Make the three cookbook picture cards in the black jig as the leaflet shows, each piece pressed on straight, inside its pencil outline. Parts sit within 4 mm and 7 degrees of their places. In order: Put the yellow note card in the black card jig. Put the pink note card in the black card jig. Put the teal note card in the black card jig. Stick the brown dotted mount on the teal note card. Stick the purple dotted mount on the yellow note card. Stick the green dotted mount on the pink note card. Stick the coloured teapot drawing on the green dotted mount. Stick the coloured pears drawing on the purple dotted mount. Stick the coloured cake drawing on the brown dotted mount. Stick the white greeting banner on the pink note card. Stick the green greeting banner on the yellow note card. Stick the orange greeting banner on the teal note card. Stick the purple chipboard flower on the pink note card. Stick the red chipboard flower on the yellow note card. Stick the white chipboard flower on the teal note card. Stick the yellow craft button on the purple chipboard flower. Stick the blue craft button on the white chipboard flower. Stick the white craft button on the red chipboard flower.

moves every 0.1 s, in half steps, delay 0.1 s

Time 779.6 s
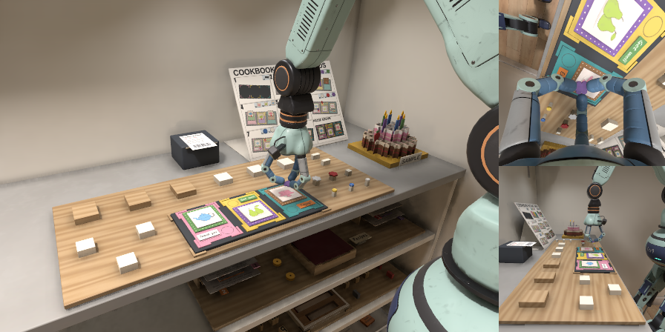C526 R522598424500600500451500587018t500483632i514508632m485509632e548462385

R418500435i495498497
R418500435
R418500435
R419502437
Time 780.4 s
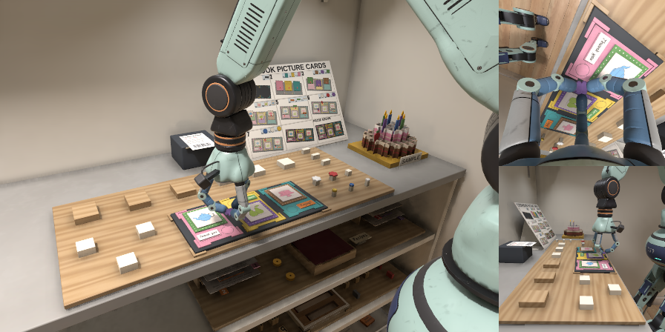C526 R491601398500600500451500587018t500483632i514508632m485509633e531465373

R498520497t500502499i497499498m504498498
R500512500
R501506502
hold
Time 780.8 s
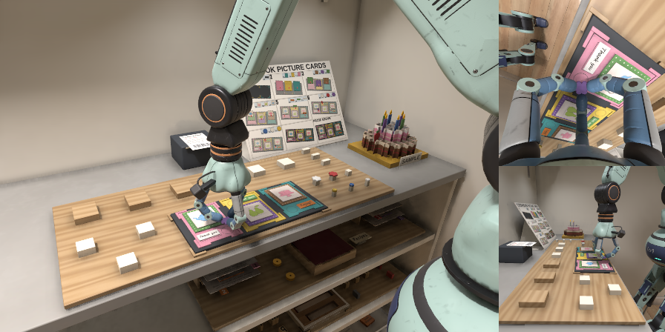C526 R490605397500600500451500587018t500483632i514508632m485509633e528467373

hold
R500500500
hold
R499506498
R500514496
R501520495
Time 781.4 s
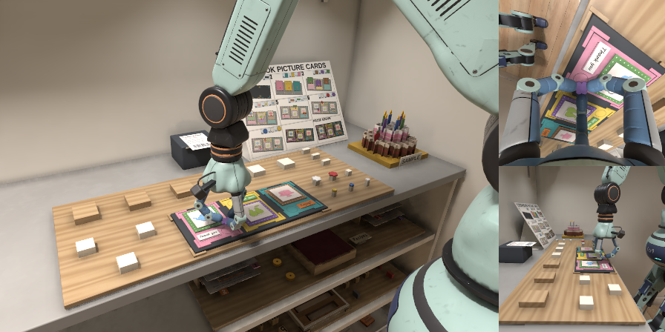C526 R490606397500600500451500587018t500483632i514508632m485509633e527468374

R501520497
R500516500
R500514500
R500510500
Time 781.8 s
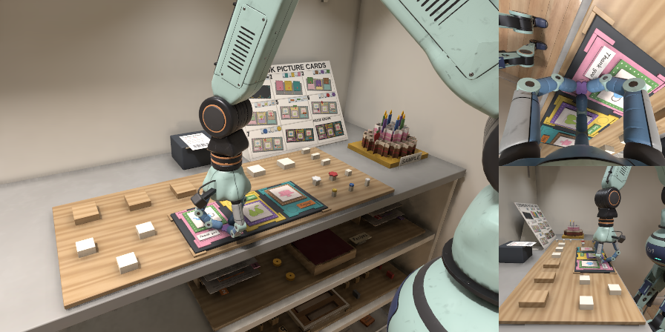C526 R490609396500600500451500587018t500483632i514508632m485509633e525470375

hold
R500506500i496499498m505498497
Rt500503498i496498498
Ri495498498m505497497
R500504500t500502499i498499499m503499499
R500500500t500500501i500500501m500500501
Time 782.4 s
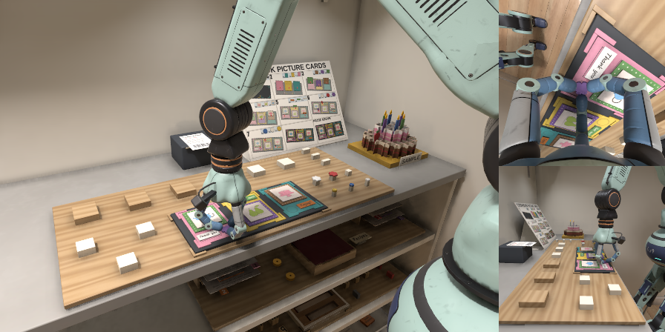C526 R490610396500600500451500587018t500483632i514508632m485509632e525471375

Rt500498500i502501500m498501500
R500500500t500496500i504502500m496502500
hold
hold
hold
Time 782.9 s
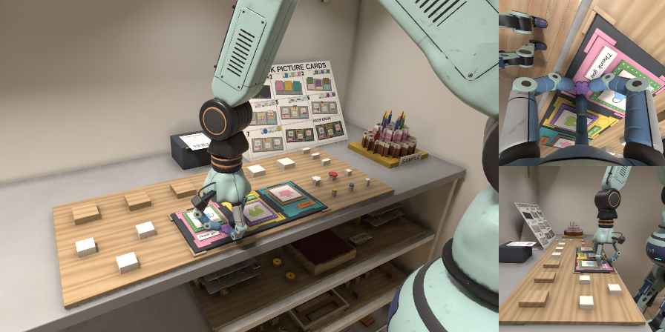C526 R490610396500600500451500587025t500479632i517510631m482510632e525471375

R500492500
R500484500
R500470500
R505458504t500499501i501501501
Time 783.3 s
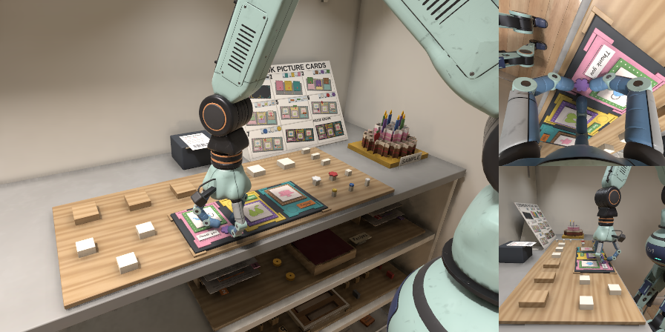C526 R490608396500600500451500587026t500479632i518510631m481511632e526470374

R526448520500510500500
R548446539500520500500
R566462556500528500500
R575486565501534497500m499501500
